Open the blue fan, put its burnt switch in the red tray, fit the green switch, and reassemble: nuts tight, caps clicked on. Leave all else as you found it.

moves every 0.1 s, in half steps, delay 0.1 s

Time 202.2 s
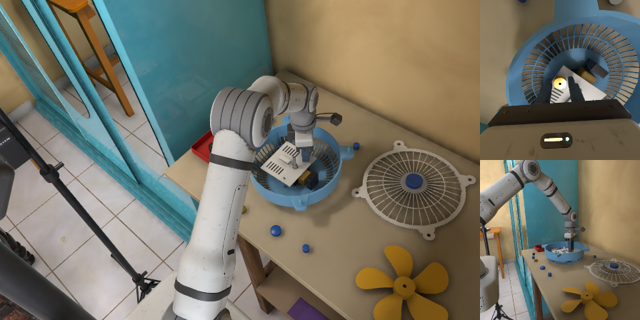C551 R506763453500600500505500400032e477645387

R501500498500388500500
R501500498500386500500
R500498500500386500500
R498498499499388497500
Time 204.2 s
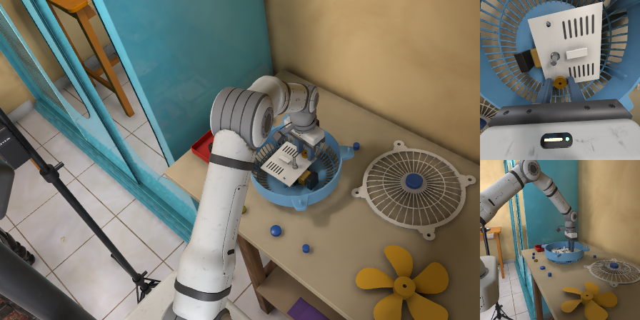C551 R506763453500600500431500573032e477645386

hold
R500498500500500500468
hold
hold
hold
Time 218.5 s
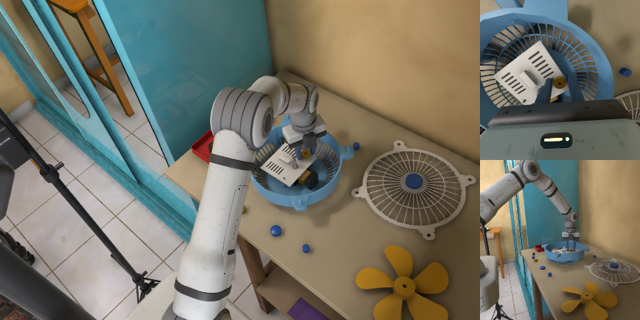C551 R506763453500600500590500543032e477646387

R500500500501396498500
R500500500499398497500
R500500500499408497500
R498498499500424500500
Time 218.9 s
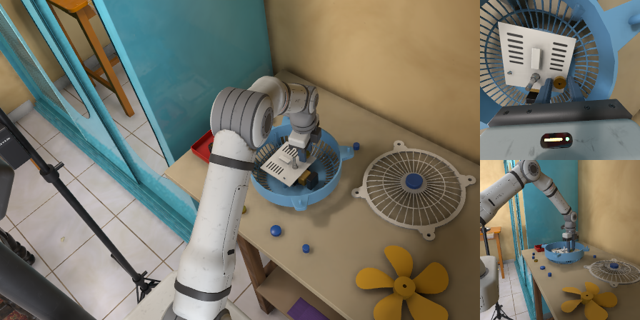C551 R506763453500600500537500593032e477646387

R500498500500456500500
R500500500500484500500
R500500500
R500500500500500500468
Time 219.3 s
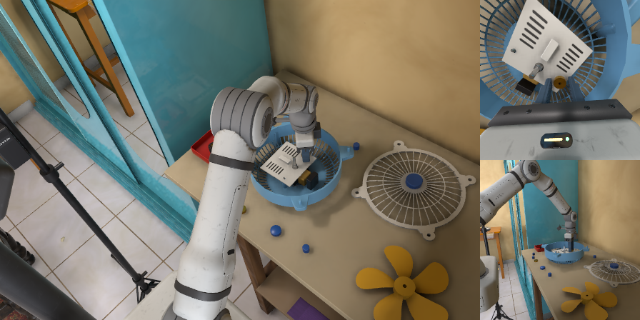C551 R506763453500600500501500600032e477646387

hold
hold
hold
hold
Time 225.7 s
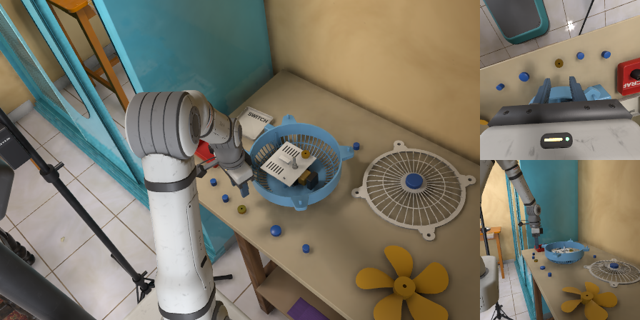C551 R460752419500600500439500579037e452619362

R495538497500486500500
R498518499
R500506500
hold
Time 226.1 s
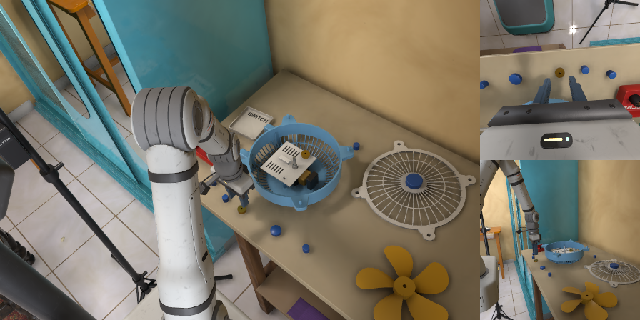C551 R458761417500600500427500568037e452623368

hold
hold
R500512500
R500528500
R500546500
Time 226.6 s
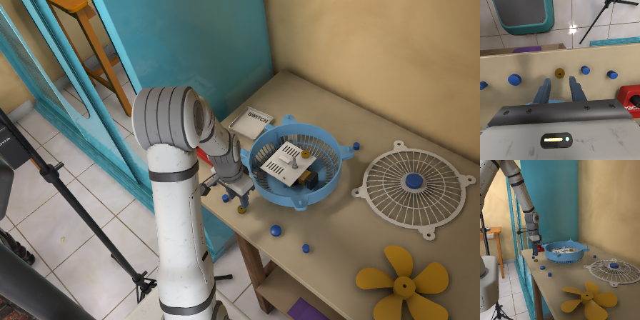C551 R458763417500600500427500568037e452623369

R502556501
R500550500
R500534500
R500516500
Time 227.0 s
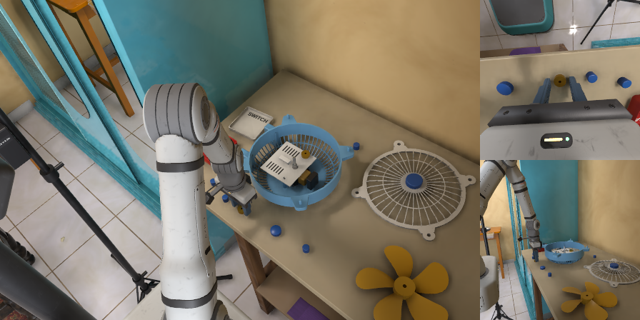C551 R458773417500600500427500568037e453629377

hold
hold
R500498500500500500463
hold
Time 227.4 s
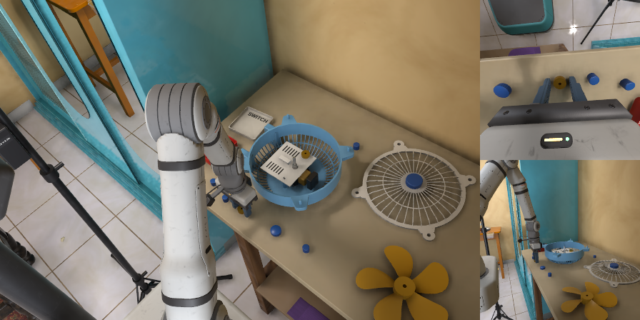C551 R458774417500600500427500568037e453631379

hold
hold
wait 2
R500498500
R500488500
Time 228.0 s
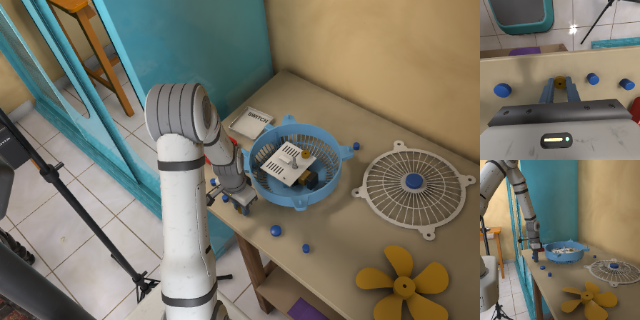C551 R458774417500600500427500568022e453631379

R500474500
R503448499
R508426502
R518412509
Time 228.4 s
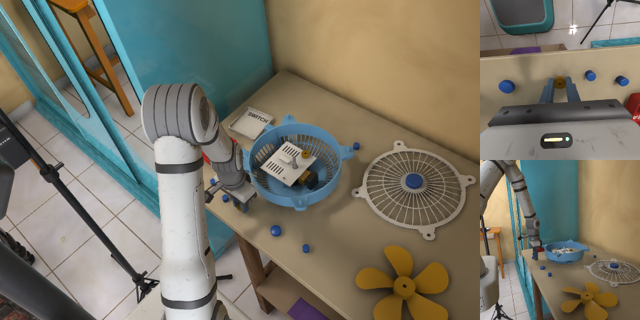C551 R458769418500600500427500568022e453627374

R532408517
R551422528500498500500
R568442539
R581468547500498500500
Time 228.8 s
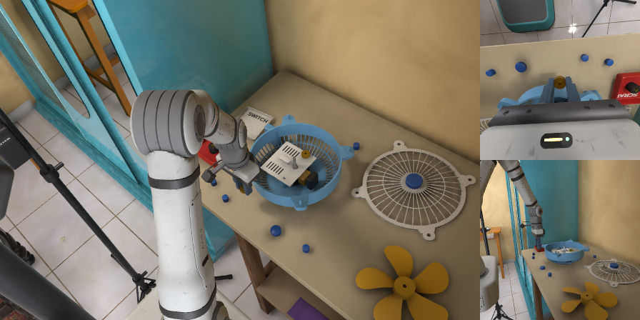C551 R464750421500600500427500568022e454620363

R589490550
R584506547500498500500
R573512542
R549516527501498498500
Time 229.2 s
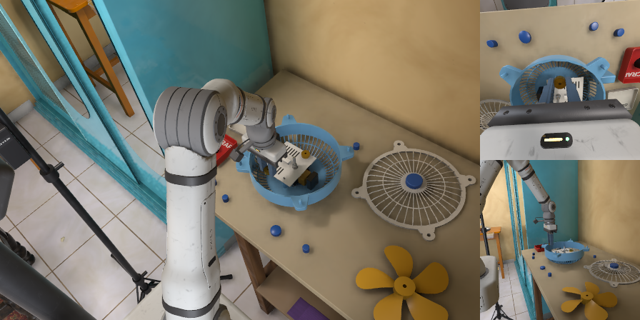C551 R482747430499600500426499567022e462623367

R527516514
R510510503
R502504501
hold
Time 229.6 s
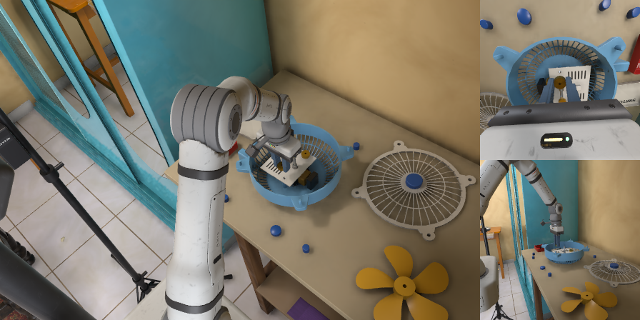C551 R489750434500600500425500566022e466627371

hold
R500508500
R501520503
R501534503500502500500
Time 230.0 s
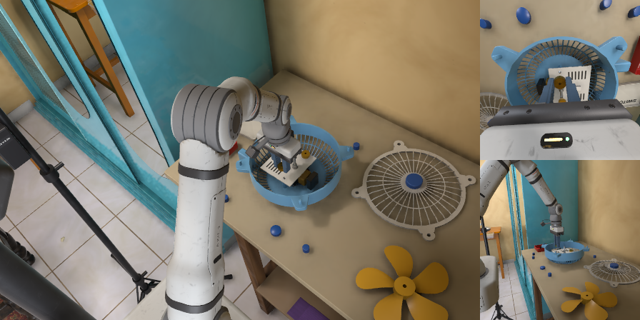C551 R489751434500600500425500566022e466627371

R501544503
R500542500
R500532500
R500524500
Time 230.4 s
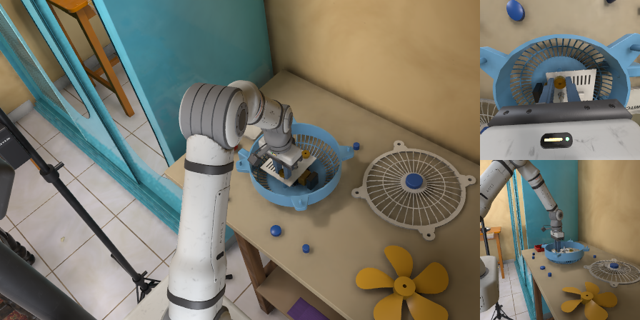C551 R489760435500600500426500567022e468631376

R500518500
R500510500
hold
hold
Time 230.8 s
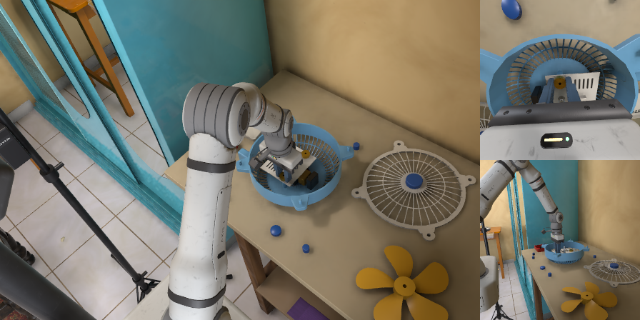C551 R489763435500600500426500567022e469633378

R500500500500532500500
R500500500500564500500
R500502500500588500500
R500502500502602501500
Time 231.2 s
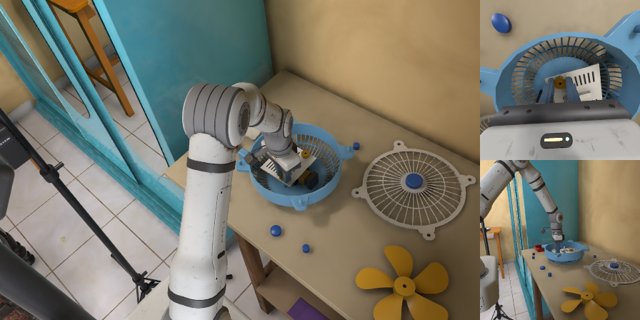C551 R490763435500600500449500586022e469633378

R500502500501608503500
R499500502501610503500
R499500502502610501500
R499502502502610501500
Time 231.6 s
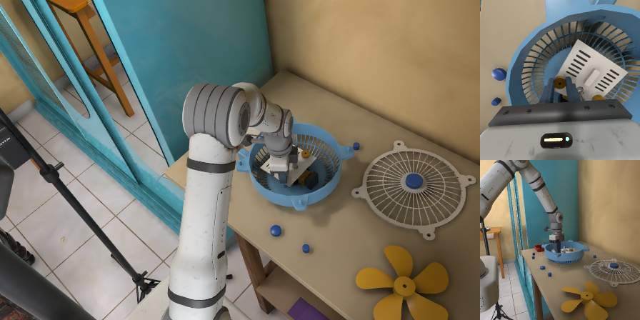C551 R490763435500600500525500597022e469633378

R499500502501608503500
R499500502502608501500
R499500502502610501500
R501502503502610501500
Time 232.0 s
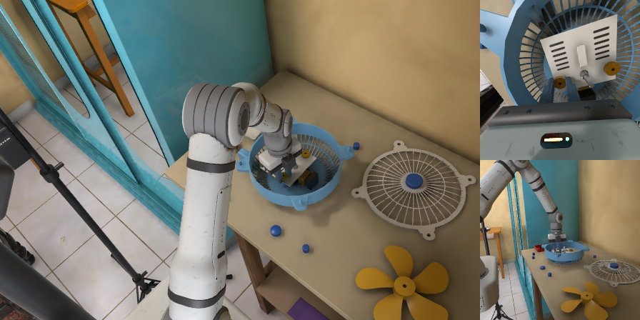C551 R489763435500600500586500551022e469633378

R501500503502610501500
R501500503502610501500
R501500503502610501500
R501502503502608501500
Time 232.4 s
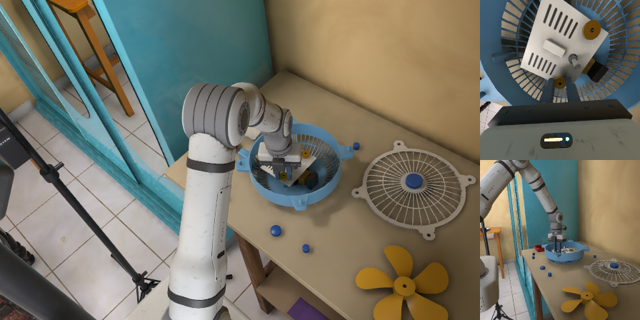C551 R489763435500600499597499474022e469633378

R501500503503608502500
R501500503503610502500
R502500501502610501500
R502500501502610501500
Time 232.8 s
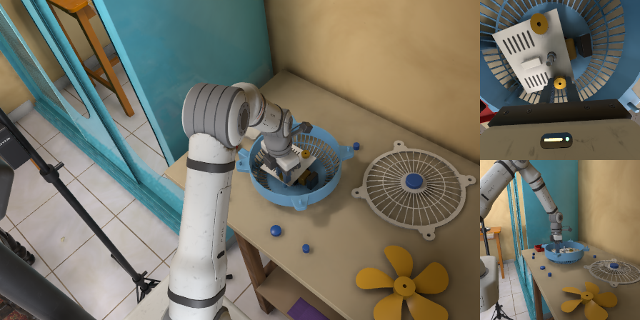C551 R489763435500600499549499413022e469633378

R502500501502610501500
R502500501502610501500
R502500501502610501500
R502500501502610501500
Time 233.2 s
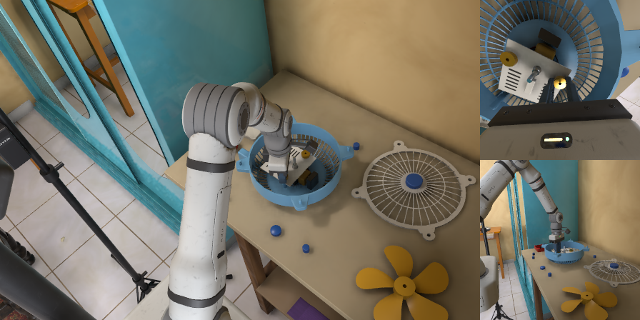C551 R489763435500600499472499404022e469633378

R502500501502608501500
R502500501502608501500
R502500501502602501500
R502500501502594501500
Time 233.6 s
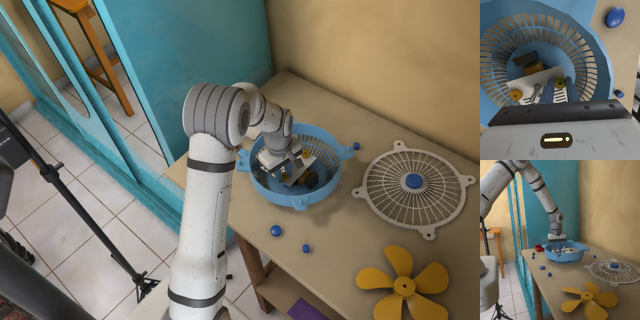C551 R489763435500600499413500452022e469633378

R502500501503570499500
R500500500503544499500
R500500500502522501500
hold
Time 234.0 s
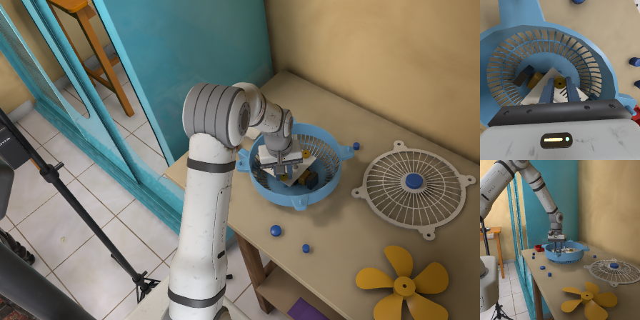C551 R489763435500600500400500494022e469633378

hold
R500502500500500500510
hold
hold
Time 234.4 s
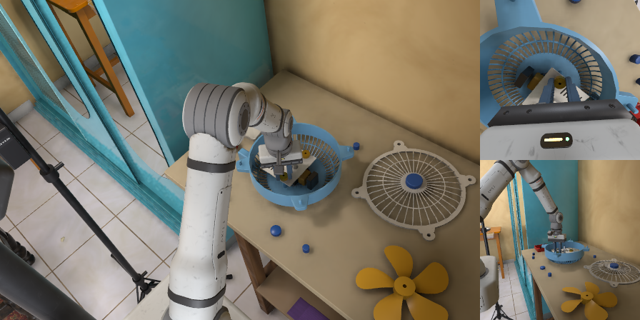C551 R489763435500600500400500496026e469633378

hold
R500498500
hold
R500498500500494500500
R500498500500468500500
R498498499500436500500
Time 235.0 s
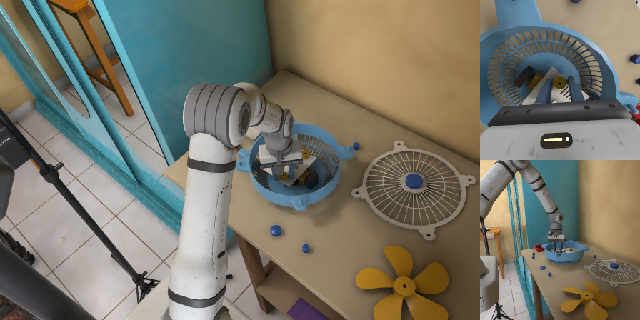C551 R489763435500600500400500494032e469633378

R500498500501410498500
R500500500501396498500
R500500500500388500500
R498500499498386499500
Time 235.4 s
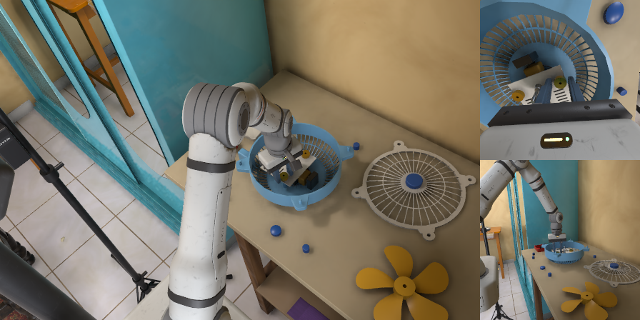C551 R489763435500600500420501440032e469633378

R500500500500388500500
R500500500500388500500
R501500498501388498500
R500500500501386498500
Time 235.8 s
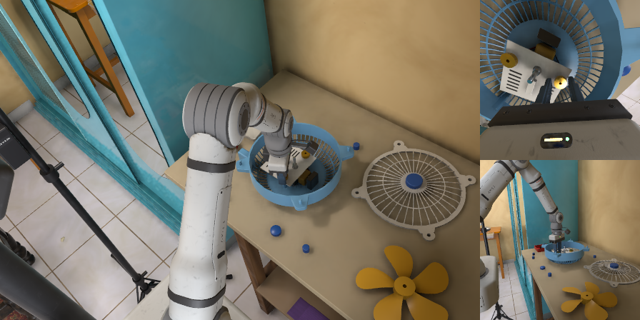C551 R489763435500600500490500401032e469633378

R498498499498386499500
R500500500498388499500
R500500500501388498500
R500500500501386498500
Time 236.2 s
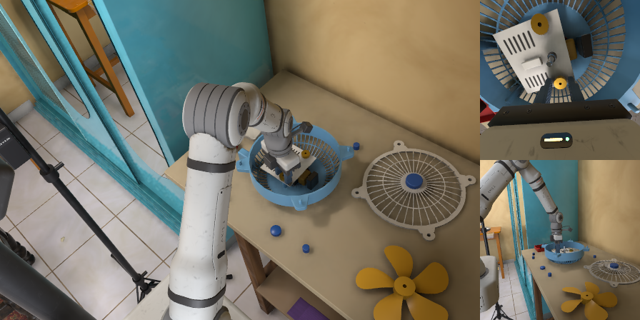C551 R489763435500600500566500425032e469633378

R500498500498386499500
R500500500498388499500
R500500500500388500500
R501498498501386498500
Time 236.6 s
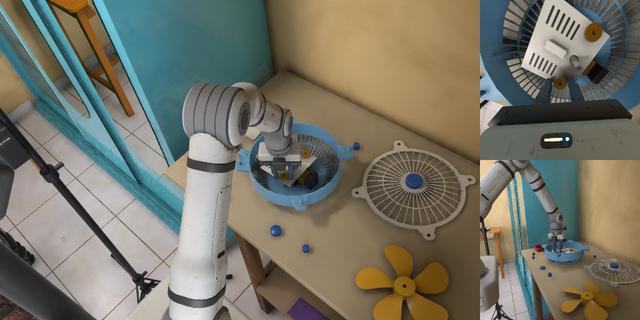C551 R489763435500600500600500497032e469633378

R500498500501386498500
R500500500500388500500
R500500500498388499500
R500500500499386497500
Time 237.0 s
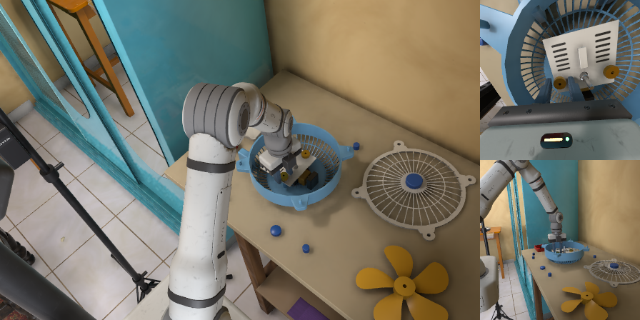C551 R489763435500600500570500571032e469633378

R498500499501386498500
R500500500500388500500
R500500500500388500500
R500500500500390500500
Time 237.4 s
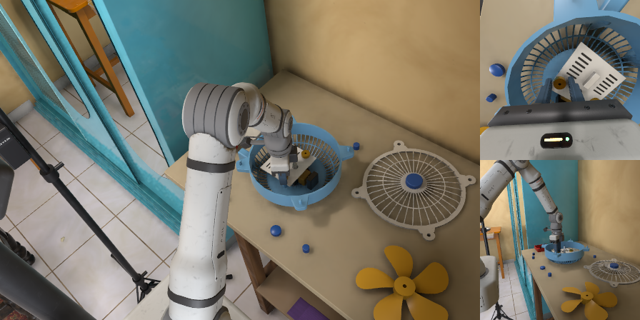C551 R489763435500600500496500600032e469633378

R500498500501400498500
R500498500501418498500
R500500500500452500500
R500500500500482500500
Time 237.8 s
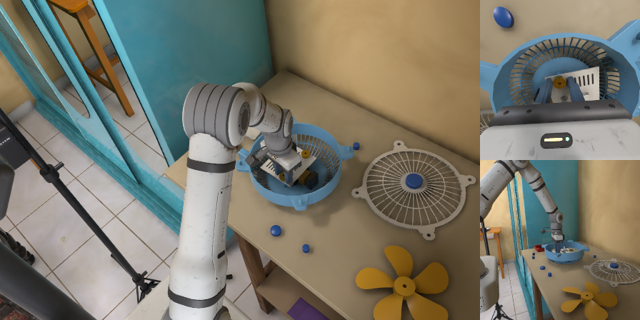C551 R489763435500600500432500573032e469633378

hold
R498498499500500500468
hold
R500500500
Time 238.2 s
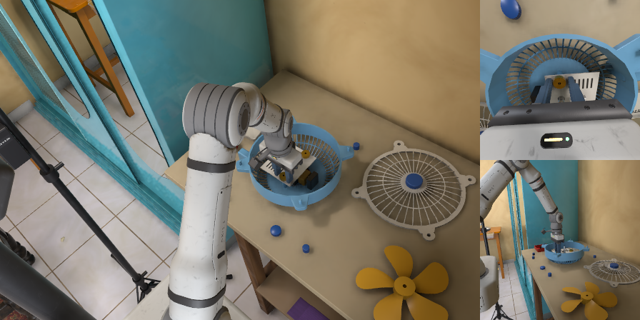C551 R489763435500600500426500567032e469633378

hold
hold
hold
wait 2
R500500500500532500500
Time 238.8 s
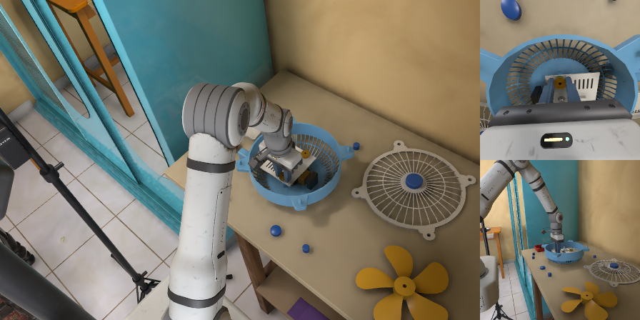C551 R489763435500600500426500567022e469633378

R500500500500564500500
R500500500500588500500
R500500500500602500500
R500500500501608503500
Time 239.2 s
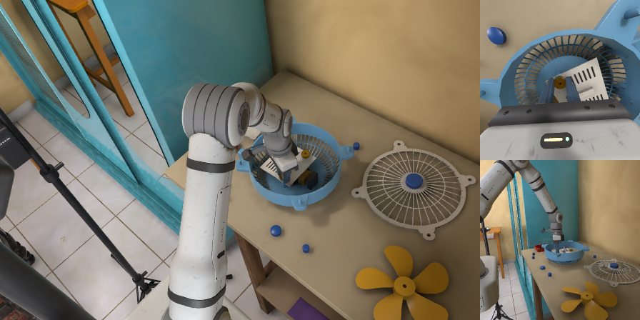C551 R489763435500600500466500594022e469633378

R500500500501608503500
R500500500502610501500
R500500500502610501500
R500500500502610501500
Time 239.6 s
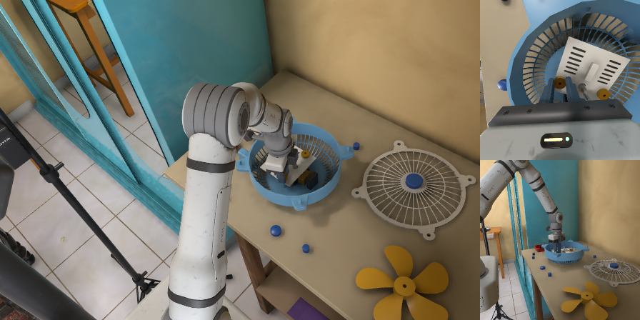C551 R489763435500600500543500590022e469633378

R502500501502610501500
R502500501502610501500
R502500501502608501500
R502500501502608501500
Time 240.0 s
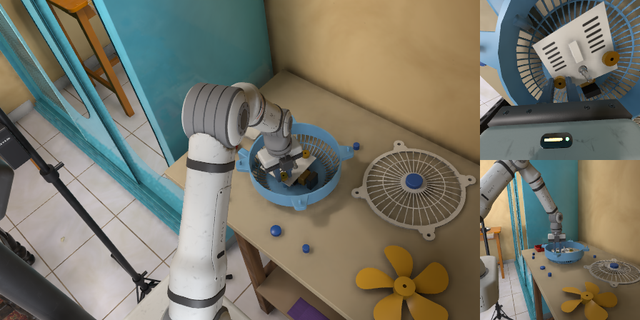C551 R489763435500600500595500533022e469633378

R502500501502610501500
R502500501502610501500
R502500501502610501500
R502500501502610501500
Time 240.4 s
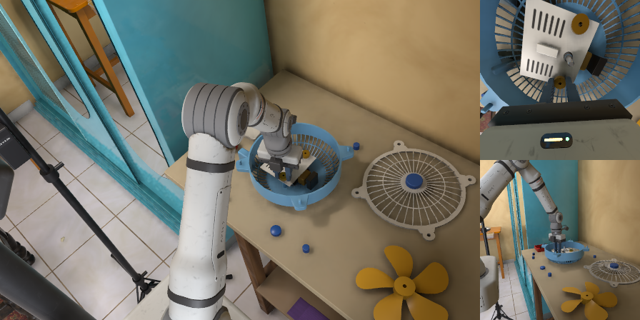C551 R489763435501600500590499456022e469633378

R502500501502610501500
R502500501502608501500
R502500501503608502500
R502500501503610502500
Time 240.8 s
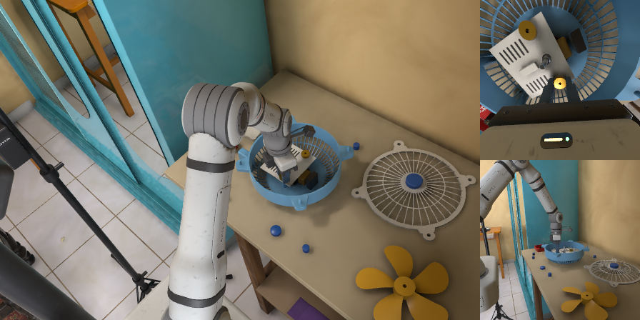C551 R489763435501600499531499405022e468633378

R502500501502610501500
R502500501502610501500
R502500501502610501500
R502500501502610501500
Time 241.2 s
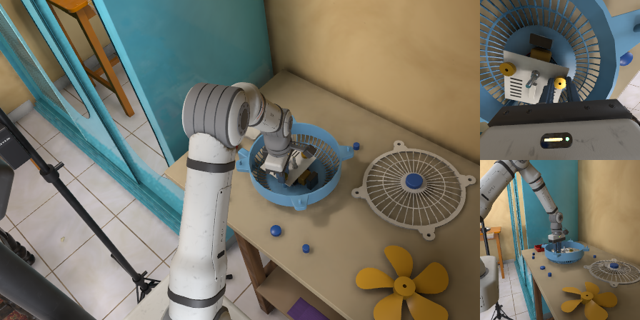C551 R489763435500600499454500411022e469633378

R502500501502608501500
R502500501502602501500
R500500500502592501500
R500500500502570501500
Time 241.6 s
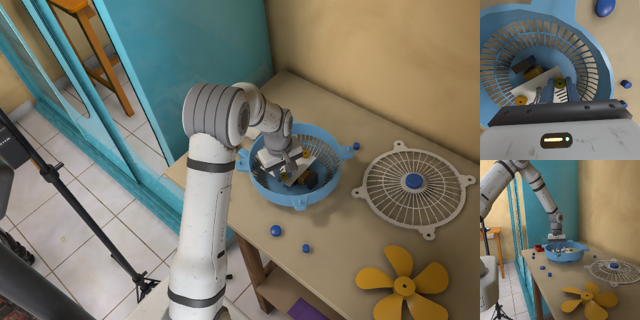C551 R489763435500600500406500467022e469633378

R500500500502544501510
R500500500500522500500
hold
hold
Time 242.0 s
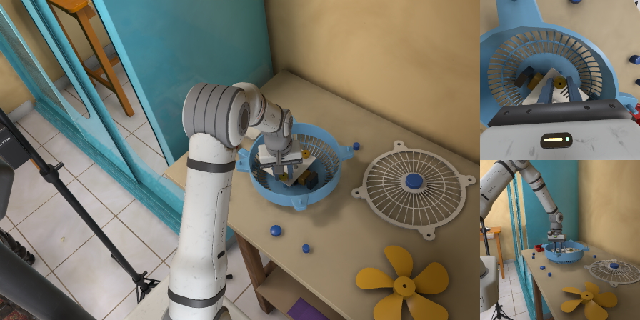C551 R489763435500600499400500495031e469633378

hold
hold
R500500500500468500500
R500500500500434500500
R500500500500408500500
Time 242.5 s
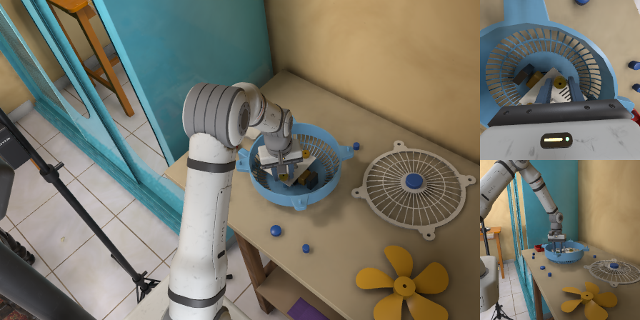C551 R489763435500600500402500480032e469633378

R500500500501396498500
R500500500501388498500
R500498500500386500500
R501498498500388500500
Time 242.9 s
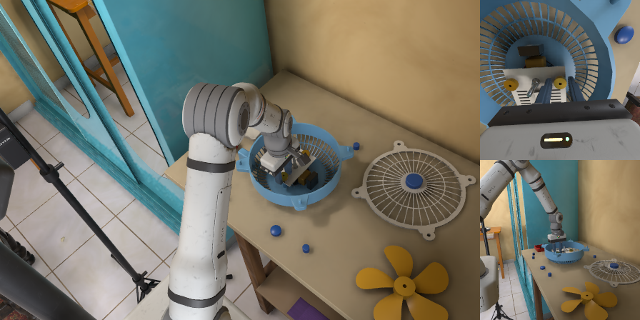C551 R489763435500600500443500418032e469633378

R501500498500388500500
R500500500498386499500
R500500500499386497500
R500500500501388498500
